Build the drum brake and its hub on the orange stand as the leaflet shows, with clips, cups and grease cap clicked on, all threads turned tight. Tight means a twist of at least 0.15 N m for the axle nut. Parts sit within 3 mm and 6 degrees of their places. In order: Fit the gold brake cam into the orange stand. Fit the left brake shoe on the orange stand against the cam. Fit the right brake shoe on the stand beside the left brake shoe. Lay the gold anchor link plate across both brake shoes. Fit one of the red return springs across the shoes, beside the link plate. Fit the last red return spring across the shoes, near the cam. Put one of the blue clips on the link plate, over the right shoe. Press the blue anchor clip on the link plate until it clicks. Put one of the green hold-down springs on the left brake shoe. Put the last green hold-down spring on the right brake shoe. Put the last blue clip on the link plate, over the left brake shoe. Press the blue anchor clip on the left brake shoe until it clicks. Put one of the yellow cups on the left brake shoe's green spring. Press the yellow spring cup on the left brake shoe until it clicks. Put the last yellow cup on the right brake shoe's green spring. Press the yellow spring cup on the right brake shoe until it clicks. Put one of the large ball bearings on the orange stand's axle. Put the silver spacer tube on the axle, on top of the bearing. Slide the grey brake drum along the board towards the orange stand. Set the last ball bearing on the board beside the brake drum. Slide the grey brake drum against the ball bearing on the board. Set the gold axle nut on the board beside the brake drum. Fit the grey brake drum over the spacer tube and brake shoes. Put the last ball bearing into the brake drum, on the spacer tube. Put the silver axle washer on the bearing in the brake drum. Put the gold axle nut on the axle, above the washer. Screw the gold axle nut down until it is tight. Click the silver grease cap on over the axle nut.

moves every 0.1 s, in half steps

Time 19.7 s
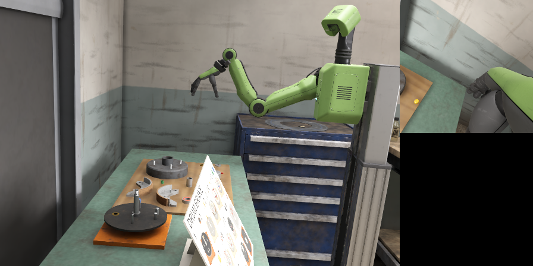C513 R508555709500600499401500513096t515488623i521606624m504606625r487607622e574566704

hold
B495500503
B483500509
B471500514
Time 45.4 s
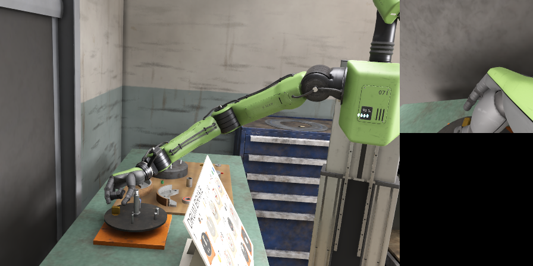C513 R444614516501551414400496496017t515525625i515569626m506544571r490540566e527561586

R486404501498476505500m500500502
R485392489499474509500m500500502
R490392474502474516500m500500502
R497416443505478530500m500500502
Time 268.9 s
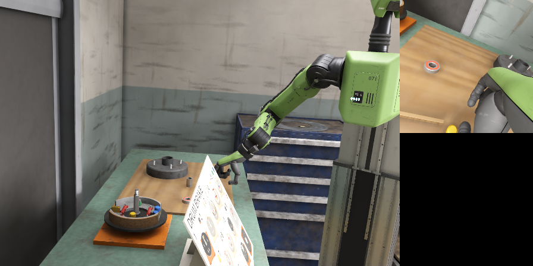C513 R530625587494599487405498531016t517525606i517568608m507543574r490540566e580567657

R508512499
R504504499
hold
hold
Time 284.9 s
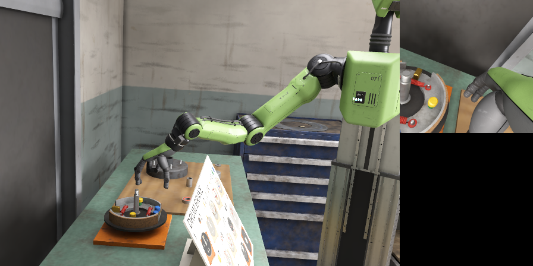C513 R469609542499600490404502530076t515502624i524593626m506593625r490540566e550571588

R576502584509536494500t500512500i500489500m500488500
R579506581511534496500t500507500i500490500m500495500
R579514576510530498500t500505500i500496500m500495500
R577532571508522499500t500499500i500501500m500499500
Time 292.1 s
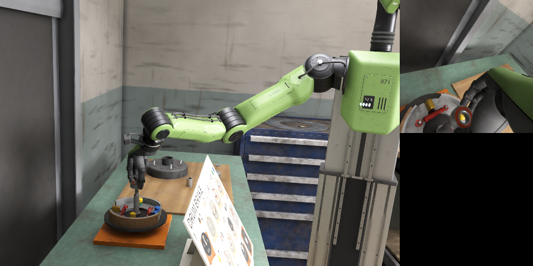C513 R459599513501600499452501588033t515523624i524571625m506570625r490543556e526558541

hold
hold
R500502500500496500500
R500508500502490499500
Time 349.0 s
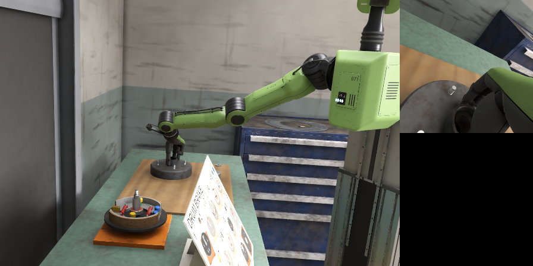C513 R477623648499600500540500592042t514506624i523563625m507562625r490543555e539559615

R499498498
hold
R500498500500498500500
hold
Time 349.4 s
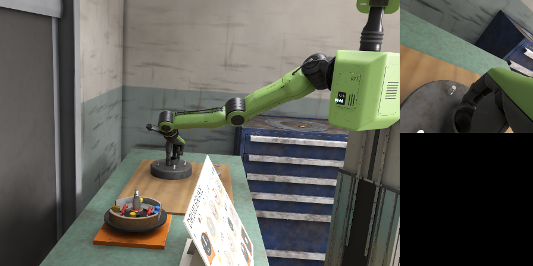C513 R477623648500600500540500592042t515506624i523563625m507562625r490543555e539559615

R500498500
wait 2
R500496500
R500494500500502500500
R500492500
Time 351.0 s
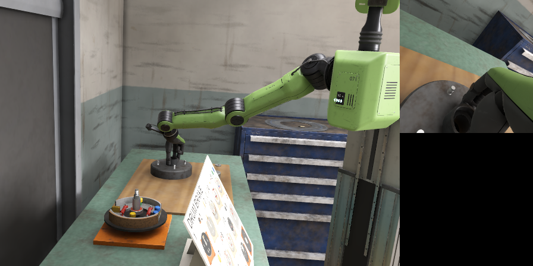C513 R477622649501600501541499591042t515507624i523564626m507563626r490543555e539559615

R499484498
hold
R499484496
hold
R499486498
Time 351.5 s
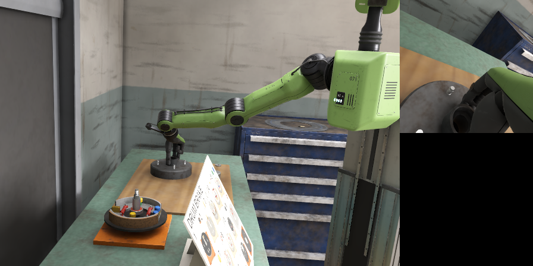C513 R477622648501600501541499591042t515507624i523564626m507563626r490543555e539559615

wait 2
R501486497
hold
R501486497
hold
R501484497
Rt504543490i498480492m498480490
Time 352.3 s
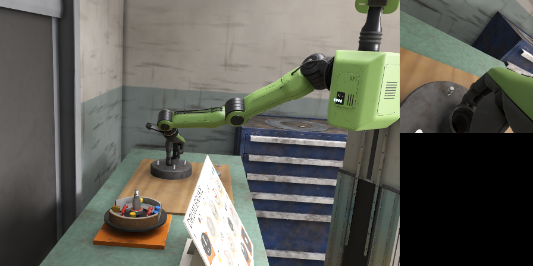C513 R477621648501600501541499591042t515507624i523564626m508563626r490543555e539559615

hold
hold
hold
R499484498500502500500
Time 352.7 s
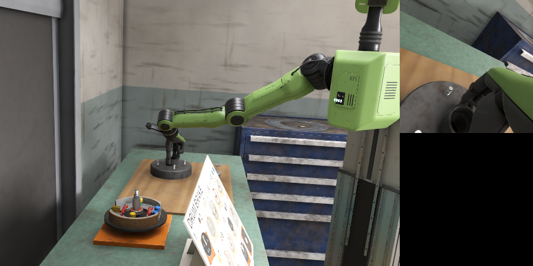C513 R477621649501600501541499591041t515507624i524564626m509563626r490543555e539559615

hold
R499476498
hold
R499484498499500503500
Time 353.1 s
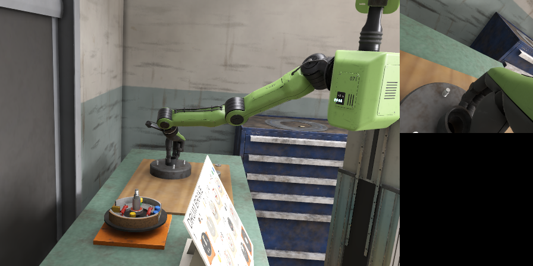C513 R477619649502600501542498591041t515507624i525564626m509563626r490543555e539558616

hold
R500494496499498503500
R500498496e499502496
R501500497t506543490m496480489e499510498
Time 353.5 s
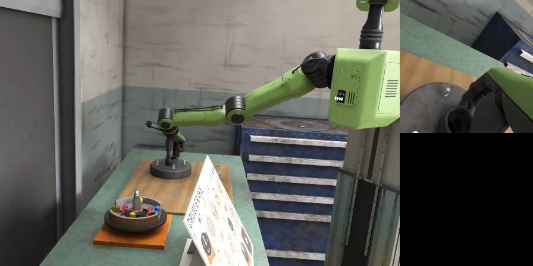C513 R477620649500600501541499591041t515507624i525564626m508562626r490543555e539557615

R499504498498498501500e499510498
R499508498m499482491e499504496
R500510500498498501500i496479492m502487494
R498512501498496501500
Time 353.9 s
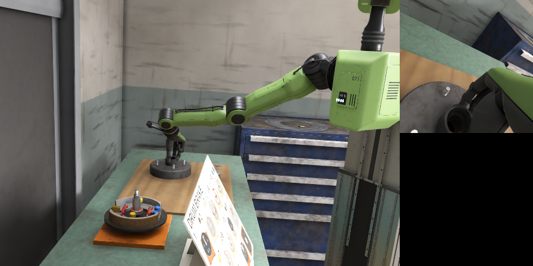C513 R477620648500600501540499591040t516508624i524565626m505560625r490543555e539558615

R496514501t503542490m500485493
R498516501
R498518501498496501500
R496520501e502508495
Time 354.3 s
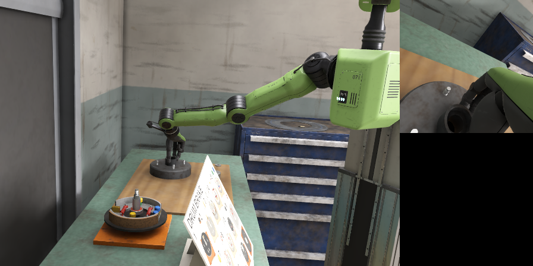C513 R477620648500600500539500592040t517508624i524565626m505560625r490543555e539557615

R494522502
R494522502498496501500t502543490m500483491
R494522502e503508497
Re504518499
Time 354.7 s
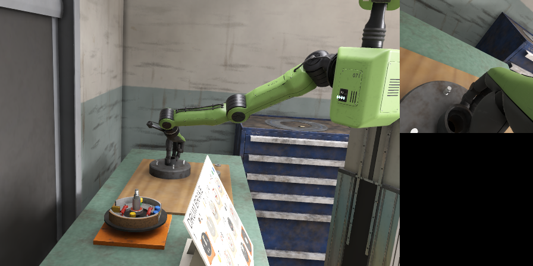C513 R477620649499600499538501593040t517508624i524565626m505560624r490543555e539556615

R497522499500498500500e504528500
Re504524500
hold
hold
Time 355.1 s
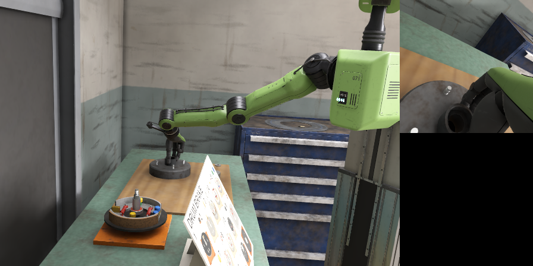C513 R477621649499600500538500593040t516508624i523565626m505560624r490543555e539558615

R498514501500500500500
R498520501t501532495i498484495m500487494
R498516501499500498500t500511500i499494499m500495499
R496512500t500499500i500501500m500501500
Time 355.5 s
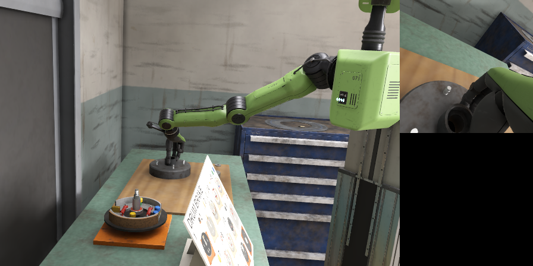C513 R477621649500600500539500592041t516506624i524565626m506560625r490543555e539558615

Rt500498500i500502500m500502500
Rt501498500i500503500m500503500
Rt501497500i500504500m500503500
Rt500494499i500516499m500518499r500498504
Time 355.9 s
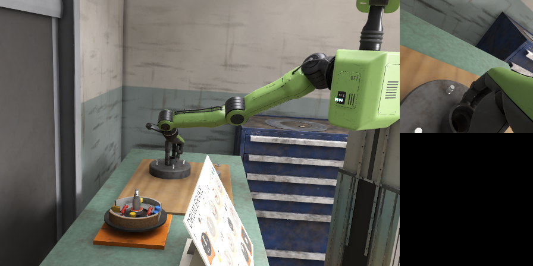C513 R476622649500600500538500592050t516503624i524570626m505566625r490543555e539558615

Rt499490499i500523499m500526499r500497506
Rt499495500m501523500r500497507
Rt499502501i500509500m501511501r500499506
Rt500506501i500502500r500500504
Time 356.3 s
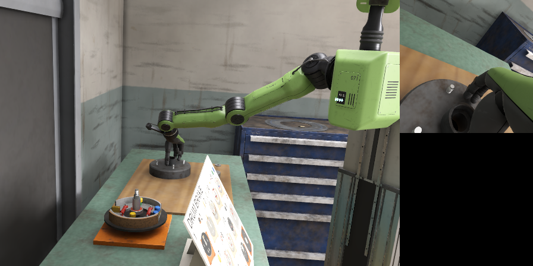C513 R476622649500600500538500592078t515498624i524591625m506592625r490540564e539558615

Rt500506500r500500503
Rt500503500m500499500
Rr500500501
hold
R500500500500498500500t500503500i500497500m500497500
R492502501500486500500t500506500
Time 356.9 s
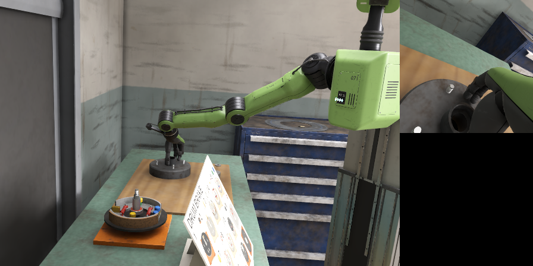C513 R476622649500600500538500593072t515503624i524590625m506590626r490540566e539558615

R486506503500476500500t500502500
R490504502500482500500
hold
hold
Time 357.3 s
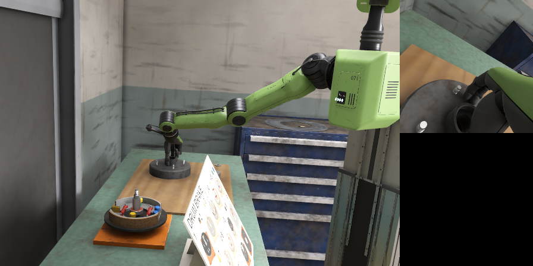C513 R475623649500600500527500596068t515505624i524588625m506588626r490540566e540559616

hold
R501500504
R501500508502500499500
R501500508
R502500506
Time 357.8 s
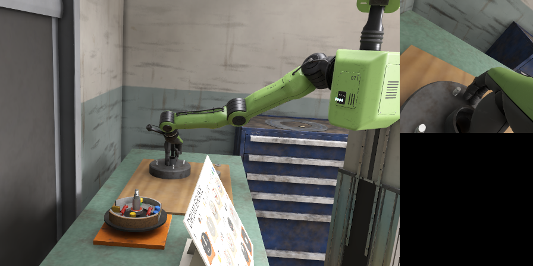C513 R475623650500600500526500596070t515503624i524588625m506588626r490540566e540559616

R501500504t500503500
Rt500504500
Rt500505500
R501500502t500506501
Rt501507501
hold
R503500501t500503500i500496500m500496500
Rt500501500i500495500m500495500
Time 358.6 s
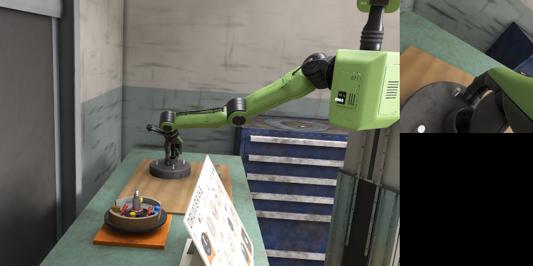C513 R475623650500600500526500596071t515502624i524588625m506588626r490540566e540559616

Ri500495500m500495500
Ri500495500m500495500
Rt500502500i500495500m500495500
Ri500495500m500495500
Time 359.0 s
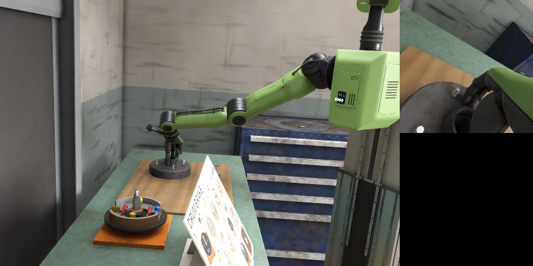C513 R475623651501600501527499596065t515501624i524580625m506580626r490540566e541559616

Ri500495500m500494499
Ri500495500m500494499
Ri500495500m500495500
Ri500495500m500496500
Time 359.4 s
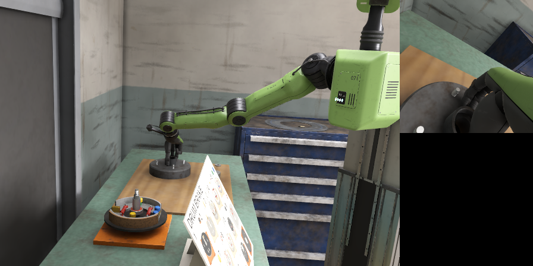C513 R475623651501600501527499596058t515500624i524574625m506573625r490540566e541559616

Ri500495500m500496500
Ri500495500m500495500
Ri500495500m500496500
Ri500495500m500496500
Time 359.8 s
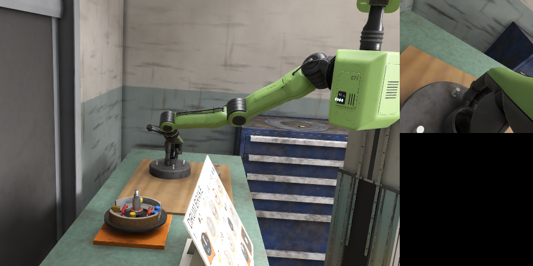C513 R475623651501600501527499596052t515501624i524568625m506568625r490540566e541559616

Ri500495500m500495500
Ri500495500
Ri500495500m500495500
Ri500495500m500495500
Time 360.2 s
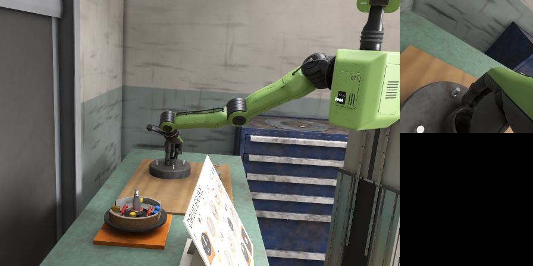C513 R475623651501600501527499596047t515501624i524562625m506563625r490540566e541559616

Ri500495500m500495500
Rt500518500i499494497m500495497r500500499
Rt501534497i498488495m499489494r500500497
Rt502546492i497483492m499484491
Rt502544493r500500497
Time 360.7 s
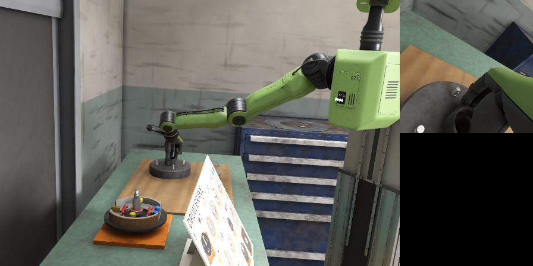C513 R475623650501600501527499596042t515503624i524559625m506560625r490540564e541559616

Rt503544492i496481492m499482491r500500497
hold
Rr500500497
hold
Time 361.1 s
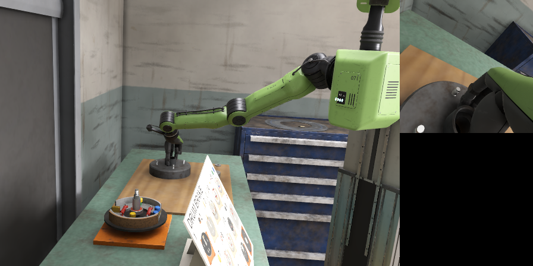C513 R475623650501600500527499596041t516504624i525559625m505560625r490540561e540559616

Rr500501497
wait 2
R500500500r500501499
R499500498
hold
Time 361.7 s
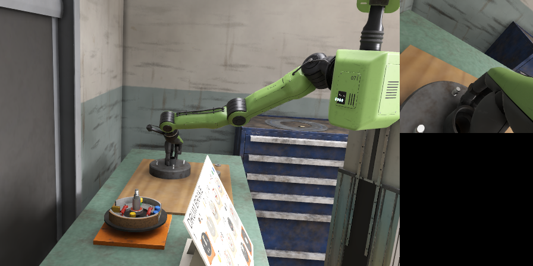C513 R475623650500600500527499596041t516504624i525560625m505560625r490542557e541559616

Ri495480492r500501499
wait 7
R499500498i494479491
hold
hold
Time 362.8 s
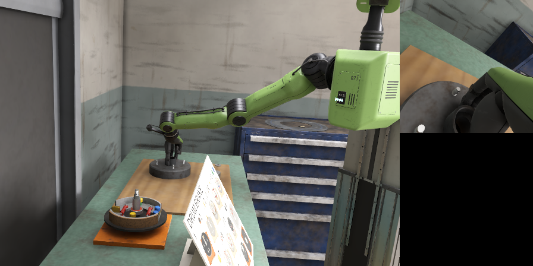C513 R475623650500600501527499596041t515504624i523560626m505561625r490543556e541560616

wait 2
R501498497
R501496497
R501494497
R501492497500502500500
hold
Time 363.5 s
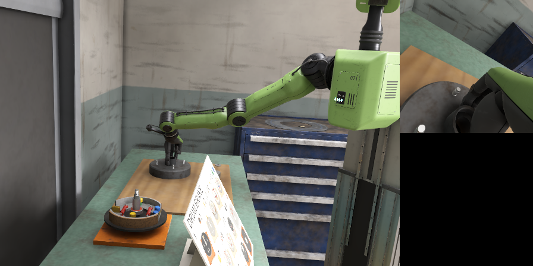C513 R475623650501600501527499596042t515504624i522561626m505561625r490543556e541560617

R501490497
R501488497500502500500
hold
R499488498
R499486498t502542492
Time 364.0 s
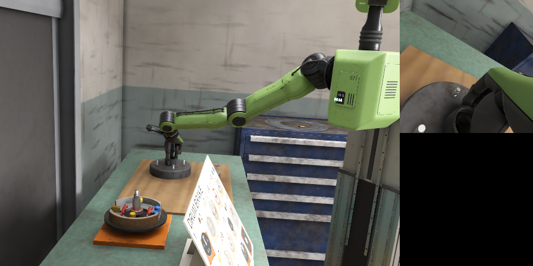C513 R475623650501600501527499596042t515505624i522561626m505561626r490543556e541560617

R499486498500502500500
hold
R497484499
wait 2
R499484498
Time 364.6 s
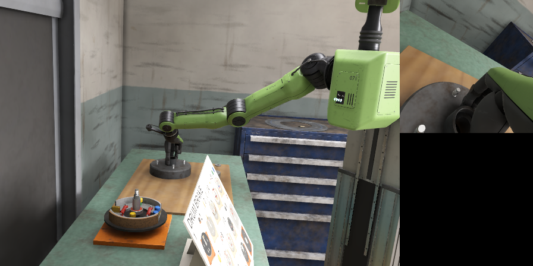C513 R475623650501600501528499596042t515505624i522561626m505561626r490543556e541560617

hold
hold
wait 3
R499484496t501542492
hold
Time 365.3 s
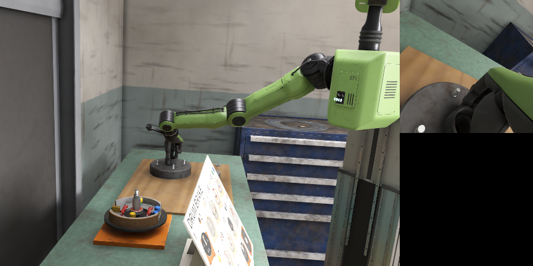C513 R475622650501600501528498596042t515505624i522561626m505561626r490543556e541560617

R501484497
R501486497500502500500
hold
R499484496
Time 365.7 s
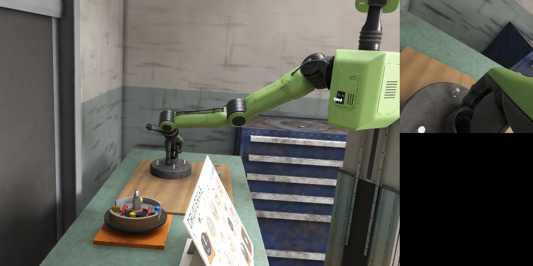C513 R475622650501600502529498596042t514505624i522561626m505562626r490543556e541560617

hold
hold
R499486498
R499484498
hold
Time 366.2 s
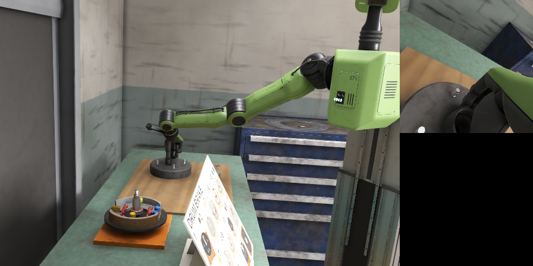C513 R475622650501600502529498596042t514505624i522561626m505562626r490543556e541560617

R499476498
R499476498498500501500
hold
R500488496
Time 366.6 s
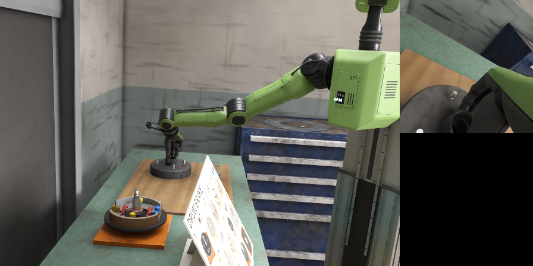C513 R475620650502600502529498596042t514505624i522561626m505562626r490543556e541559617

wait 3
Rm500480489
R501486497
Re497500499
R501486497e496510501
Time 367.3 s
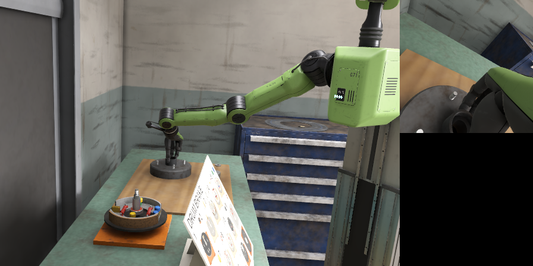C513 R475619650501600501529499596041t514505624i522561626m503561626r490543556e541557617

Re497520503
Re497518503
Re497518503
R499486498e497518503
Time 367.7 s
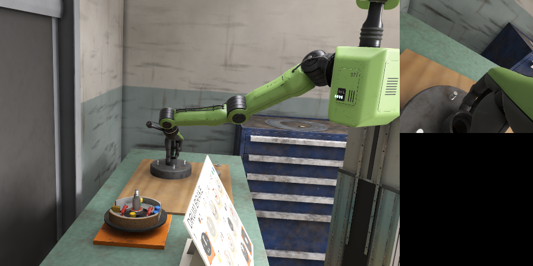C513 R475619650501600501529498596041t514505624i522561626m503561626r490543556e541557617

R499486498500502500500e497516503
Re494514502
Rt501542492m502480489
hold
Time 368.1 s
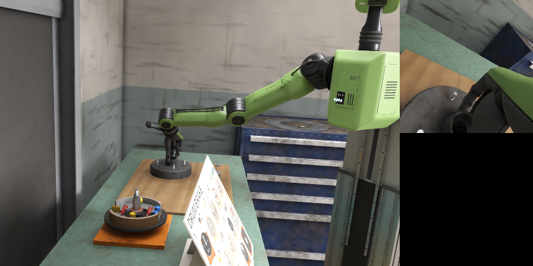C513 R475619650502600502529498596041t513505624i521561626m499560625r490543556e541559617

Rm504479488
R501498497t501532496i499483493m506481489
Rt500511500i500494498m501494498
Rt499500500i499501500m496500500
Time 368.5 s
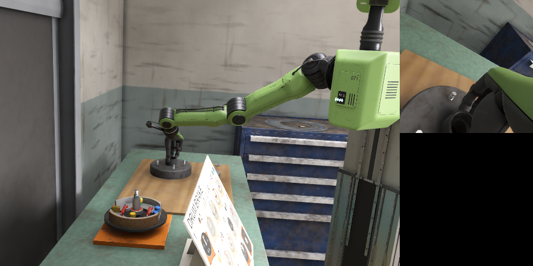C513 R475619650501600501530498595043t513503624i522561626m501561625r490543556e540559617

Rt499498500i499502500m497502500
Rt499498500i499503500m498503500
Rt500497499i499504499m498503499
Rt501494499i500516499m500520499r500498504
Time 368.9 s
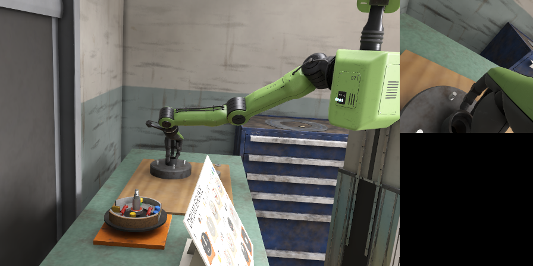C513 R475619650501600501530499595049t512501624i521565626m499564625r490543556e540558617

Rt502490500i501529499m502525500r500497506
Rt502495501i502523500m505522501r500498507
Rt501502501m504511500r500500506
R502498499t501507501i501502500m505504500
